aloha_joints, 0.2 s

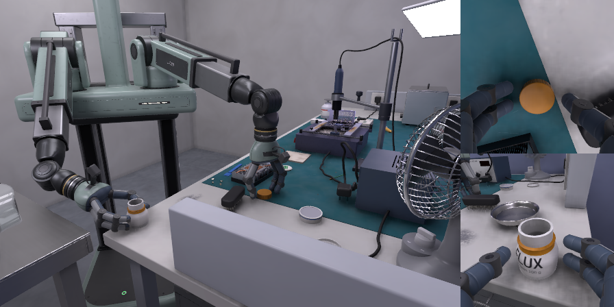R joints -9 55 95 96 -50 -32, 572 104 827, 44 85 -30, 89 -46 0, 59, tips 0 -39 146, 12 37 146, -12 37 146. L joints 31 76 137 0 -76 80, 516 445 821, 0 0 -100, 35 -94 0, 55, tips 0 37 145, 12 -35 147, -12 -35 147. Torso joints 688. Camera 1202 224 1174, -93 17 -32, 19 98 -2
[0.535, 1.330, 0.137, 0.003, -1.331, 1.391, 0.44, 0.000, 0.037, 0.145, 0.012, -0.035, 0.147, -0.012, -0.035, 0.147, -0.161, 0.954, 0.095, 1.683, -0.878, -0.558, 0.47, 0.000, -0.039, 0.146, 0.012, 0.037, 0.146, -0.012, 0.037, 0.146, 0.688]

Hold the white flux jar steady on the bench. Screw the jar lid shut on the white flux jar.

[0.533, 1.325, 0.137, 0.003, -1.325, 1.393, 0.44, 0.000, 0.037, 0.146, 0.012, -0.036, 0.147, -0.012, -0.036, 0.147, -0.167, 0.953, 0.099, 1.687, -0.873, -0.562, 0.47, 0.000, -0.039, 0.145, 0.012, 0.038, 0.146, -0.012, 0.038, 0.146, 0.688]
